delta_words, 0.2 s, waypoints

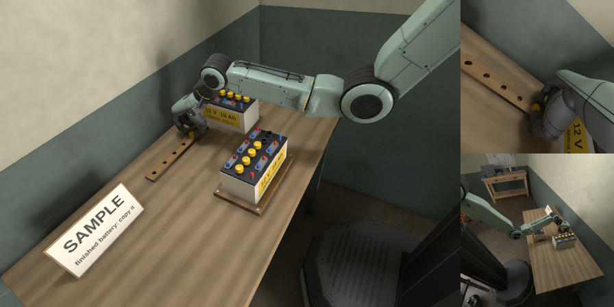R -174 522 634, 0 100 0, -86 0 51, 12, tips 22 34 129, 23 78 131, 8 52 89, -13 48 80. Base. Camera 539, -6 70 71, 100 9 0

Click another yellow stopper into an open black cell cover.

R down 1 tipaway 0 close 1t500501500i500499500m500500500r500500500 B500500500
